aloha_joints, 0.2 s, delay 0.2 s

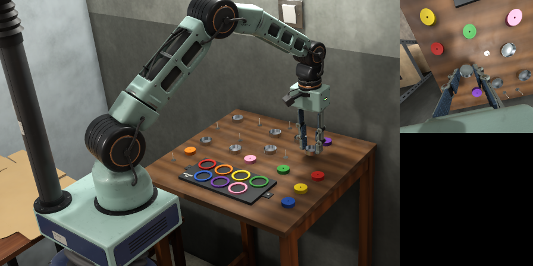R joints 17 48 3 78 -3 54 -13, 602 -150 54, 0 0 -100, 0 100 0, 39. Torso joints 341. Base. Camera -661 -924 882, 64 61 -46, 65 -76 -11
[0.293, 0.834, 0.058, 1.368, -0.053, 0.944, -0.227, 0.28, 0.341, 0.000, 0.000, 0.000]

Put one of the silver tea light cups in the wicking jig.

[0.294, 0.596, 0.061, 1.746, -0.047, 0.807, -0.215, 0.28, 0.341, 0.000, 0.000, 0.000]
